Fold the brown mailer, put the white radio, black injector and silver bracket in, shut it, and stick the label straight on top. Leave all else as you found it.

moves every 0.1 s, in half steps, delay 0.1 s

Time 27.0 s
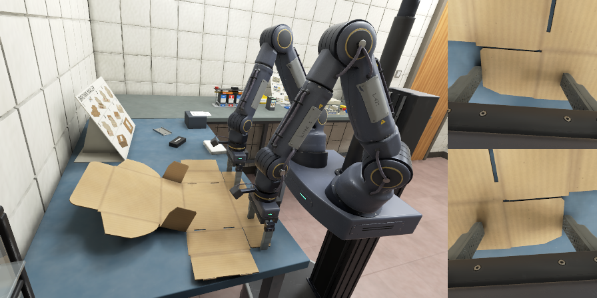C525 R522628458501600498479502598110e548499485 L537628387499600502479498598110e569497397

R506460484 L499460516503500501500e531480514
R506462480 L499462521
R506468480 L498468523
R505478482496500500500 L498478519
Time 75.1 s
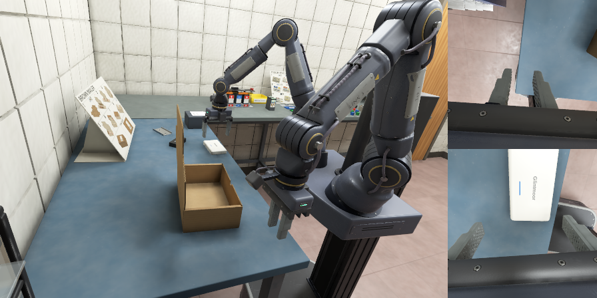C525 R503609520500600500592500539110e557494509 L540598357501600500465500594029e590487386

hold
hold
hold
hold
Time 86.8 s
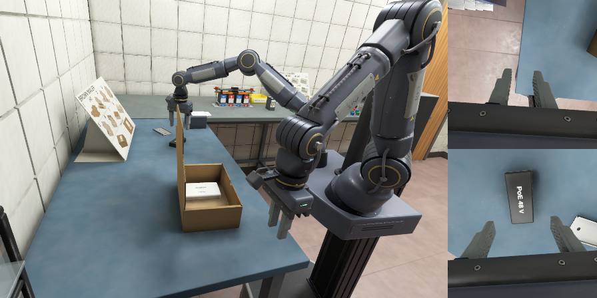C525 R457609535500600500406500534077e530525525 L540598357501600500465500594029e590487386

R499530485
R496562473500502500500
R497570475
R498558487
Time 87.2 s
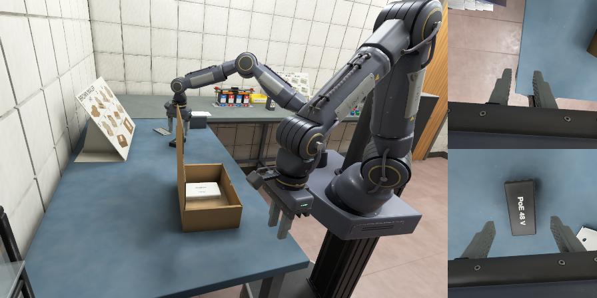C525 R456619531501600500406501535077e527529524 L540599357501600500465500594029e590487386

R502546495
R502540499
R502522499
hold
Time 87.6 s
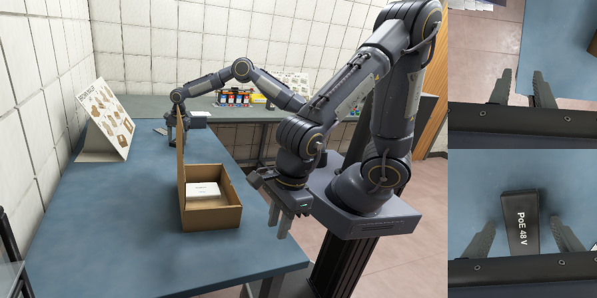C525 R456628530501600500406501535077e525533524 L540598357501600500465500594029e590487386

hold
R503498501501500502495
hold
R502498499500500500500
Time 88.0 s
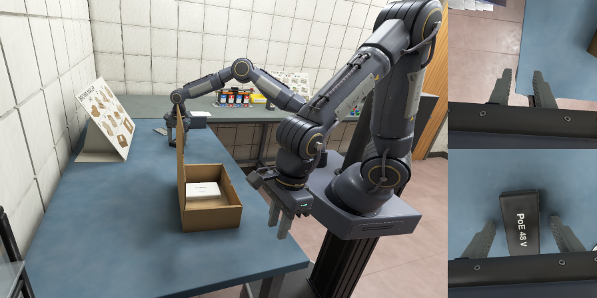C525 R456628530500600500406500535077e525533524 L540598357501600500465500594029e590487386

hold
R504498498500500500495
hold
R502496499500500500495
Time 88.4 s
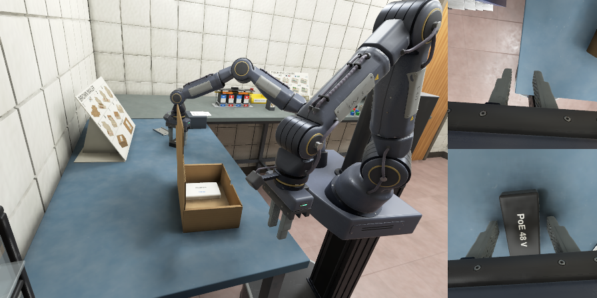C525 R456628530500600500406500535067e525533524 L540598357501600500465500594029e590487386

hold
R502498499500500500495
hold
R503498501500500500495
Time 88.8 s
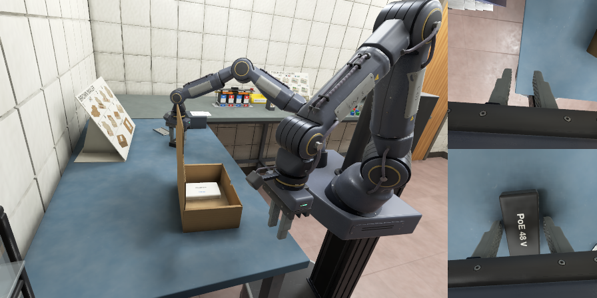C525 R456628530500600500406500535057e525533524 L540598357501600500465500594029e590487386

hold
R502498499500500500495
hold
R502498499500500500495
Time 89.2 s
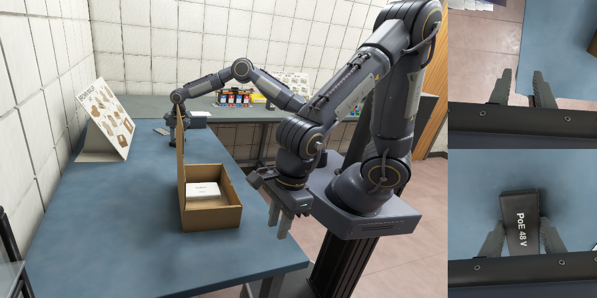C525 R456628530500600500406500535047e525533524 L540598357501600500465500594029e590487386

hold
R502498499501500502495
hold
R504498498500500500500
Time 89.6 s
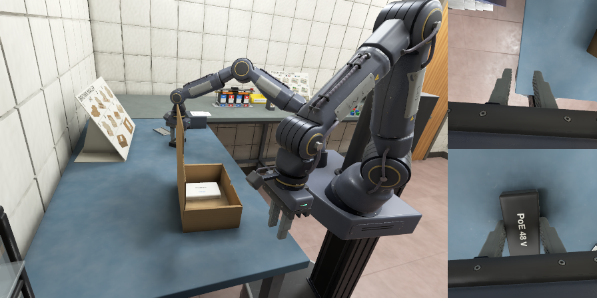C525 R456628530500600500406500535045e525533524 L540598357501600500465500594029e590487386

hold
hold
R502474499
R505450493500502500500
R520442453500508500500
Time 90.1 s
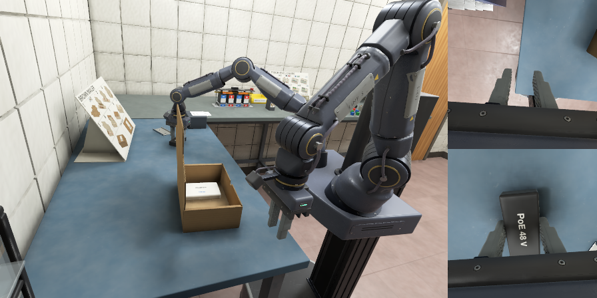C525 R456625530500600500406500535045e526532524 L540599357501600500465500594029e590487386

R537450409500516500500
R549458384500522500500
R557464382500524500500
R562470388500524500500
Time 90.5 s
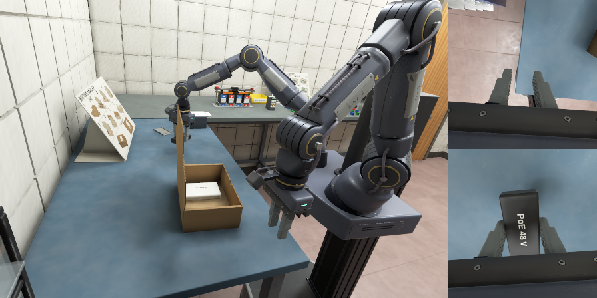C525 R463615511500600500411500546045e531519517 L540599357501600500465500594029e590487386

R566466387500524500500
R569464389499526498500
R572460390499528498500
R571460393500528500500
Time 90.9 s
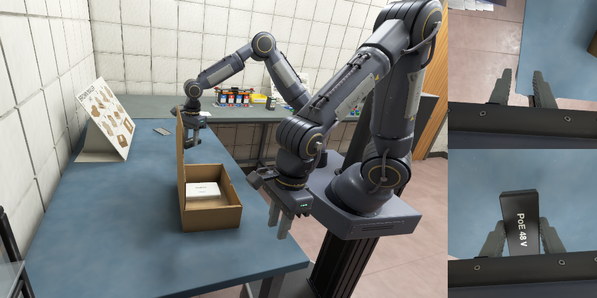C525 R477608488500600500422500562045e539507508 L540599357501600500465500594029e590487386

R568460392500528500500
R564462388499528498500
R560468385499530498500
R548476382500530500500
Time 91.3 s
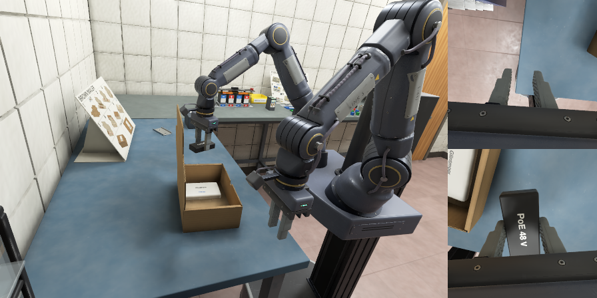C525 R492600461500600501438500579045e548498495 L540599357501600500465500594029e590487386

R540482379498528501500
R531490370498528501500
R521498372500528500500
R514506371500528500500
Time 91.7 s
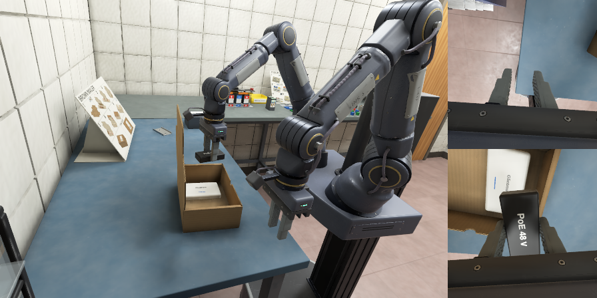C525 R498598437500600501454499589045e549498484 L540599357501600500465500594029e590487386

R508512372498528501500
R503516368498528501500
R498518384498524501500
R500512425498514501500
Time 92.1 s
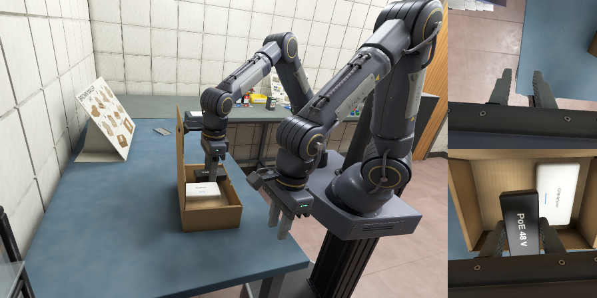C525 R499601409500600501473499596045e547506464 L540599357501600500465500594029e590487386

hold
R499496503
hold
R501504502
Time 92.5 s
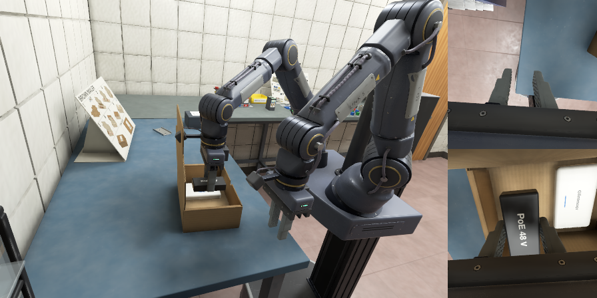C525 R499602403500600500477500597045e546511457 L540599357501600500465500594029e590487386

R501530502
R502558504
R500574504500502500500
R502572504
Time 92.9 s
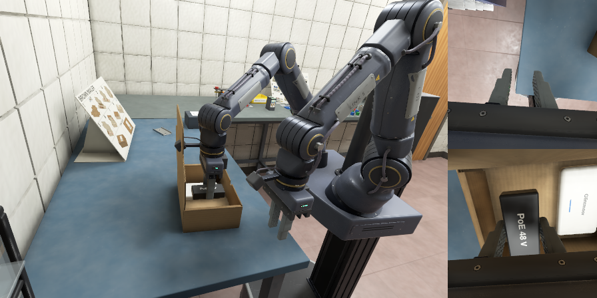C525 R499613403500600500477500597045e544515454 L540599357501600500465500594029e590487386

R501560502
R501548502
R501540502
R502534504500500500512
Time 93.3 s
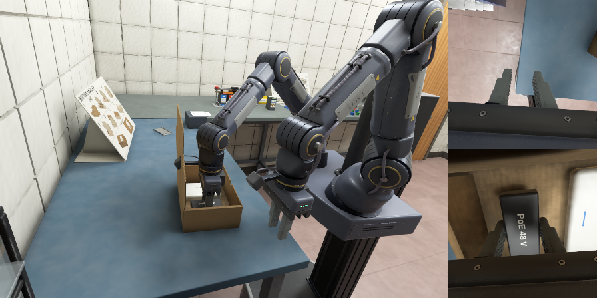C525 R499625403500600500477500597045e541520451 L540599357501600500465500594029e590487386

R501518502
hold
hold
hold
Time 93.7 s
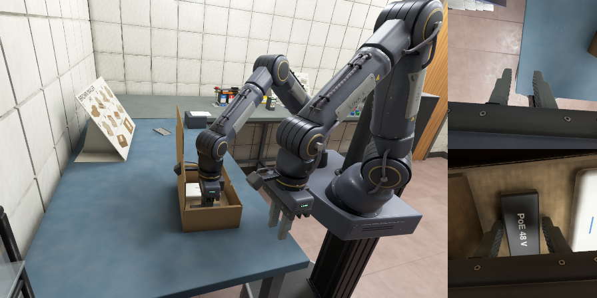C525 R499627403500600500477500597057e540522451 L540599357501600500465500594029e590487386

hold
R502498504
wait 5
R502498504
hold
R500500504
R502500504
hold
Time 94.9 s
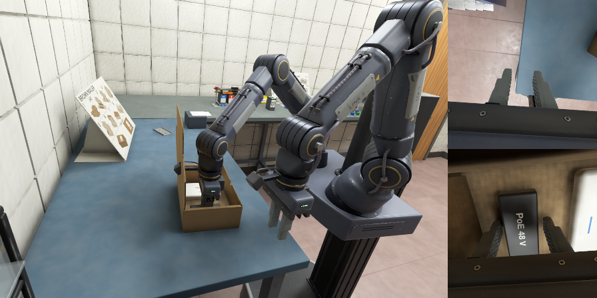C525 R499627403500600500478500597057e540521451 L540599357501600500465500594029e590487386

R501490502
R501454502
R503416501
R503394501
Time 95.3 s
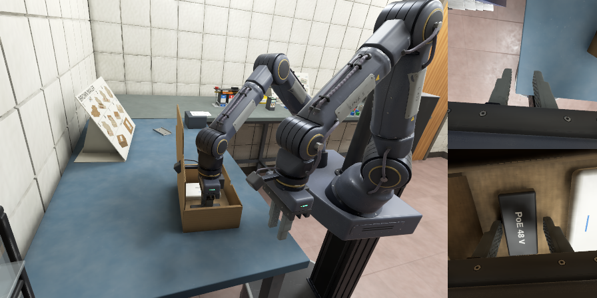C525 R499621403500600500478500597057e542517453 L540599357501600500465500594029e590487386

R501400511500500500503
R492424553500506500500
R482456597501514502506 L501498502
R475476625502518504500
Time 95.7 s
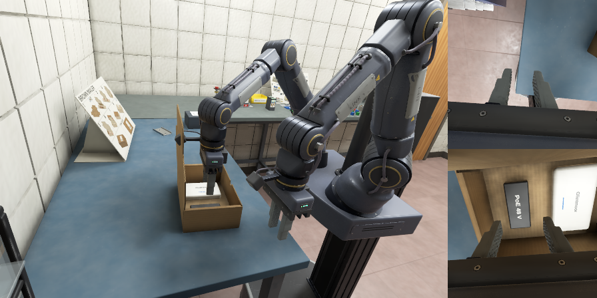C525 R498603410499600500480500598059e546507463 L540599357501600501465500594029e590487386

R475486629502518504500
R474492630502520504500
R471494629503522505505
R468496628503524505500
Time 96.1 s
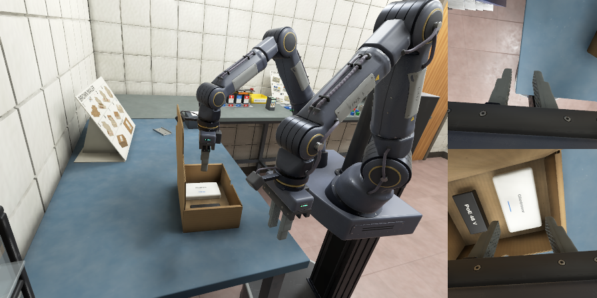C525 R493600434497600501493499600063e547501475 L540599357501600500465500594029e590487386

R466498629503524505503
R466502627501524506500
R465504625501524506500
R464504624503526505500
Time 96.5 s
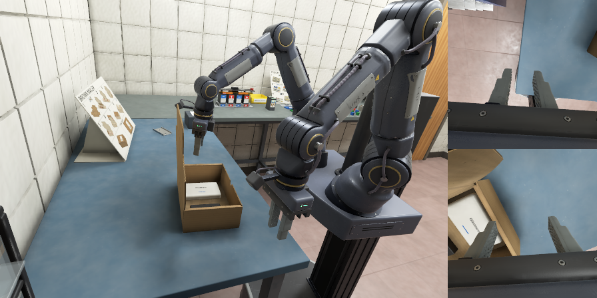C525 R485600461493600503510498599071e548498487 L540599357501600500465500594029e590487386

R460506625503528505505
R458508622503526505500
R456510625503528505500
R457512623501528506500
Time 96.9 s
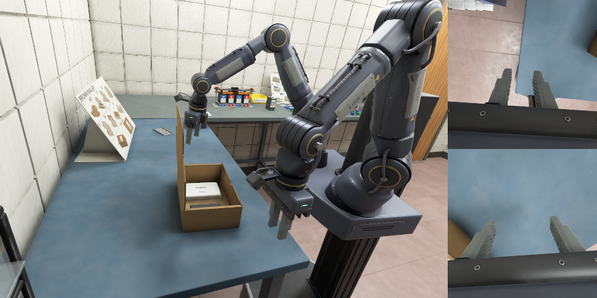C525 R477602488490599506529497596076e546499496 L540598357501600500465500594029e590487386

R456512621501528506505
R455512619503526507500
R455514619503526507503
R451514621503528505500
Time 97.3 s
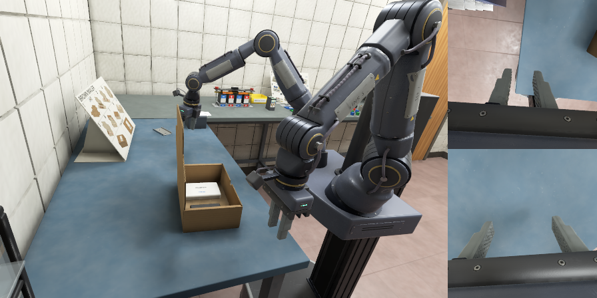C525 R465605517487599510551498586084e538507505 L540598357501600500465500594029e590487386

R454514617501526506500
R457514618502526508500
R461512614503524507500
R477506573502516504500
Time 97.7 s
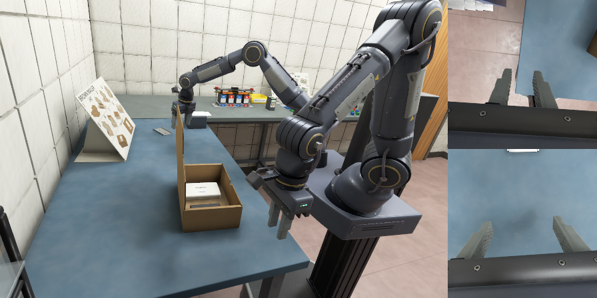C525 R455609543486598513567500574084e531518514 L540598357501600500465500594029e590487386

R492500526501506502503
R501496497
hold
hold
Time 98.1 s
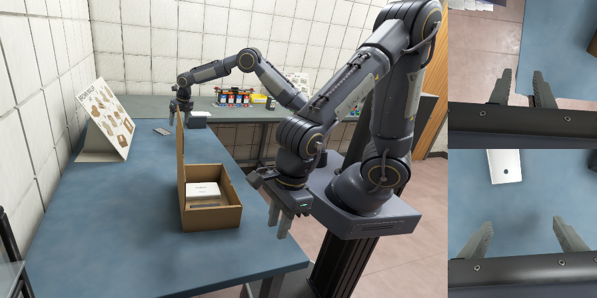C525 R453609549485598515570500571084e530520515 L540598357501600500465500594029e590487386

hold
hold
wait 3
R503498496
hold
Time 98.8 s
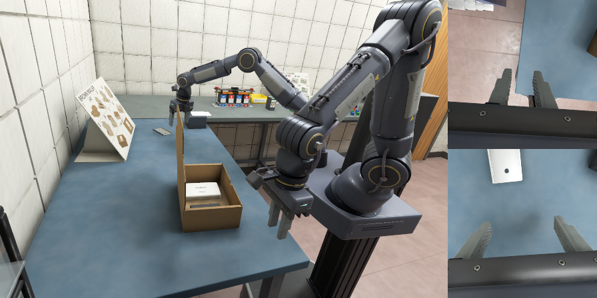C525 R453609549485598515570500571087e530520515 L540598357501600500465500594029e590487386

hold
hold
B503496501
B511487502
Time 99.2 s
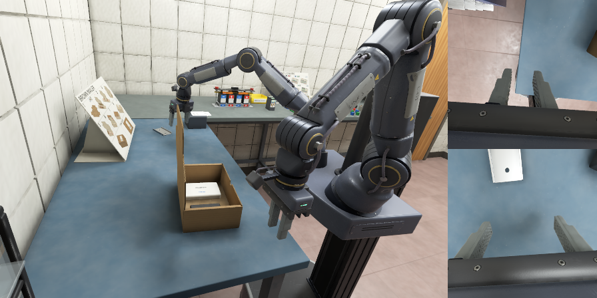C525 R453609548485598515570500571087e529520515 L540598357501600500465500594029e590487387

B521476504
B528469505
B529468506
B521477504
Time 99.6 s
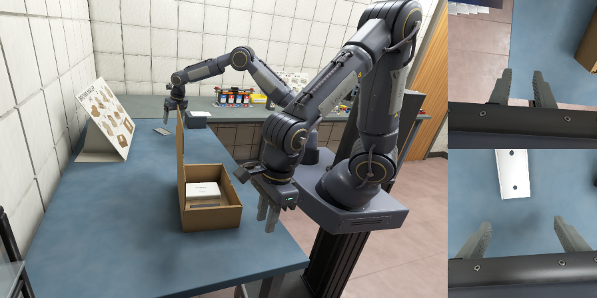C525 R441610555485598515569500572087e515520523 L529599364501600500464500593029e578488396

B509489502
hold
hold
hold
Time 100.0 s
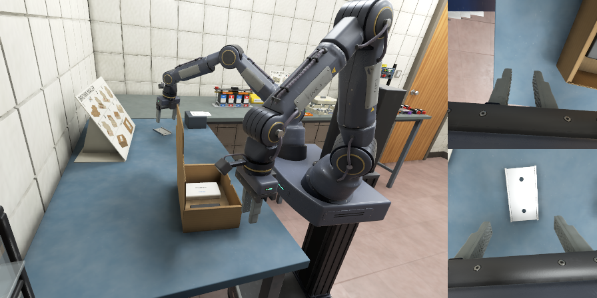C525 R436609557485598514569500573087e513519525 L526598367500600500463500593029e576487397

hold
hold
hold
hold
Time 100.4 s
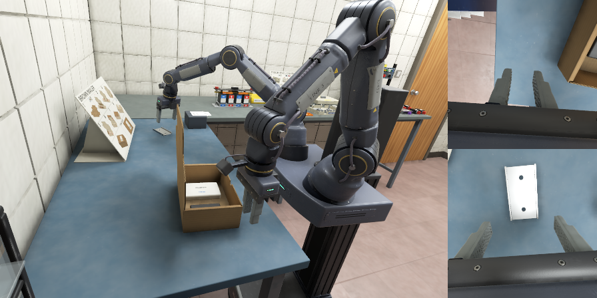C525 R436610557485598514569500572087e513520525 L526598367501600500463500593029e575487398

hold
hold
R487530515
R474560530
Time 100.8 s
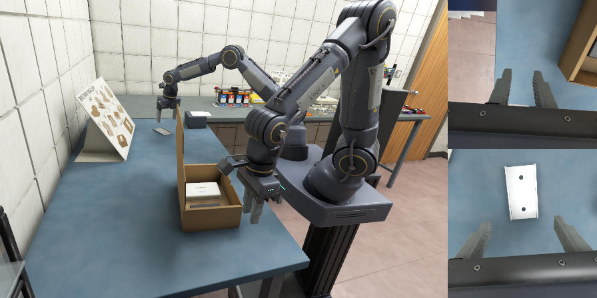C525 R435611558485598515569500573087e511522526 L526598367501600500463500593029e575487398

R474570530
R483558519
R494546510
R498538505
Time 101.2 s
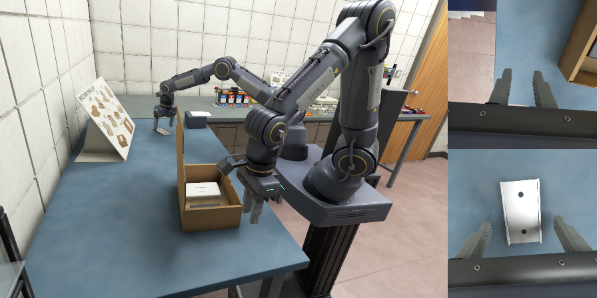C525 R430625563486598514569500572087e506534529 L526598367501600500463500593029e576487398

R499522503
hold
R502498499
R502498499500502500495
hold
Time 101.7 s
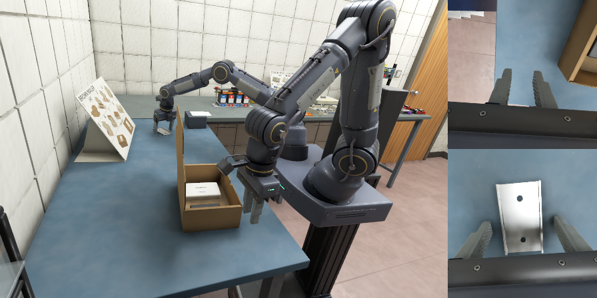C525 R430628564485598514569500572087e505537530 L526598367501600500463500593029e576487398

hold
hold
hold
R502496499500500500495
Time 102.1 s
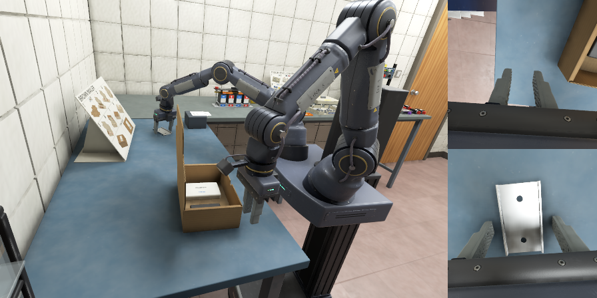C525 R430628564485598515570500572082e505537529 L526598367501600500463500593029e576487398

hold
R504498498501500502495
hold
R502496499500500500495
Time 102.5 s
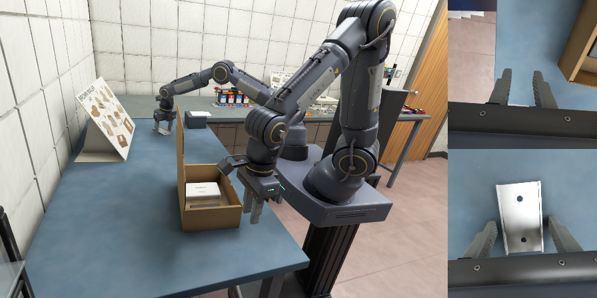C525 R430628564485598515570500572072e505536529 L526598367501600500463500593029e576487398

hold
R502498499500500500495
hold
R502498499500500500495
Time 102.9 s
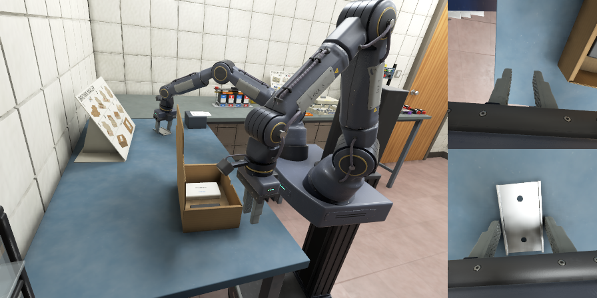C525 R430628564485598515570500572062e505536529 L526598367501600500463500593029e576487398

hold
R504498498500500500495
R504498498
R502498499500500500495
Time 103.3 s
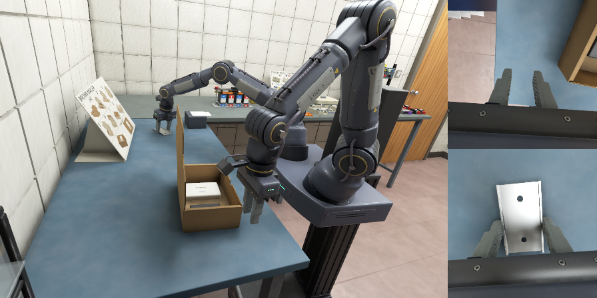C525 R430628563485598515570500572056e505536529 L526598367501600500463500593029e576487398

hold
R502498499500500500504
hold
hold
R504474498
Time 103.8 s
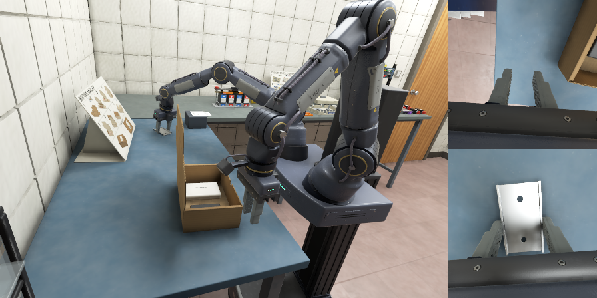C525 R430628564485598515570500572055e505537529 L526598367501600500463500593029e576487398

R507452492500498500500
R522444454501490502500
R540454412500482500500
R553466388500480500500
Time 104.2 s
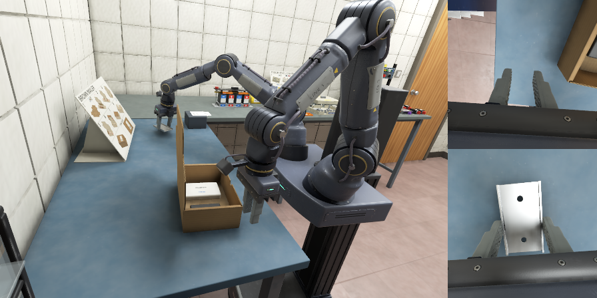C525 R434619554484598514564500576055e510524525 L526598367501600500463500593029e576487398

R562474384500478500500
R566478384500476500500
R568478388499476498500
R570476387499476498500
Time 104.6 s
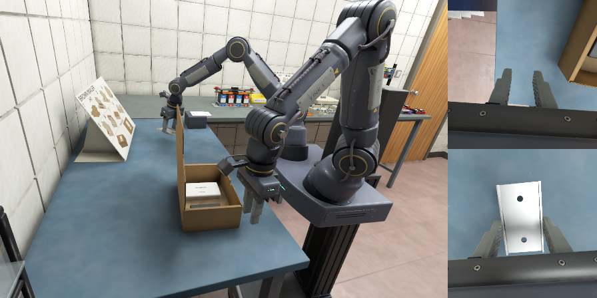C525 R447614530482598511550500586055e520508515 L526598367501600500463500593029e575487398

R570474391499476498500
R571472393500474500500
R573470392500474500500
R574470391499474498500
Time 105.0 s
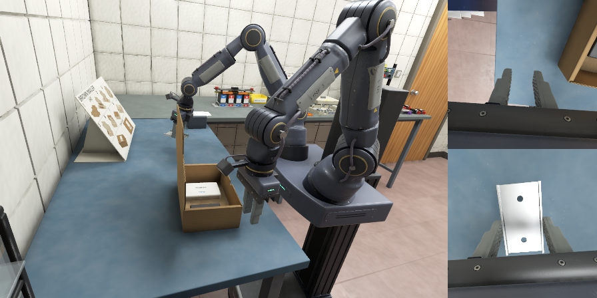C525 R462608506480598507533500594055e532498508 L526598367501600500463500593029e575487398

R572470395499474498500
R571470393500474500500
R572470390500472500500
R567472390499474498500
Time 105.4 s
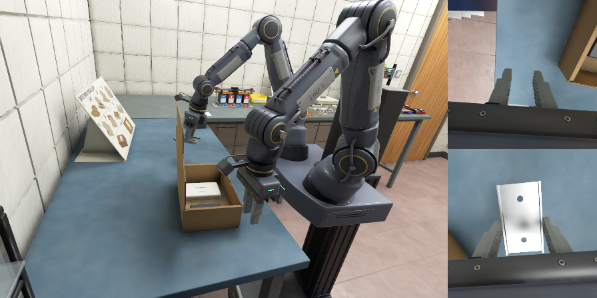C525 R477602483479598503514500599055e543491503 L526598367501600500463500593029e575487398

R562474388499474498500
R558480386500474500500
R552486382500476500500
R543496377500476500500
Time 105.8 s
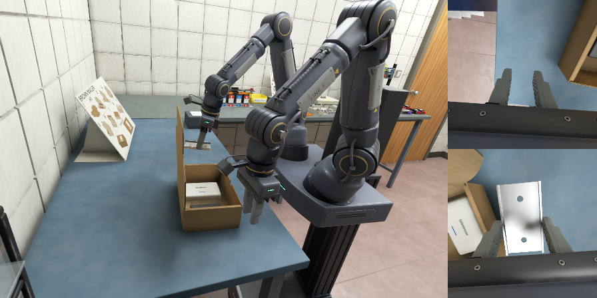C525 R489598459479598500495499600055e548489496 L526598367501600500463500593029e575487398

R531504374498476501500
R517518374497478499500
R507526384499480498500
R500520427500488500500
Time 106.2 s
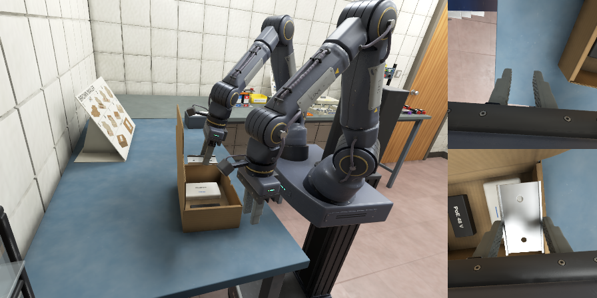C525 R493601432480598497479499598055e545495480 L526599367501600500463500593029e575487398

R500506476498496501500
R501498502
hold
hold
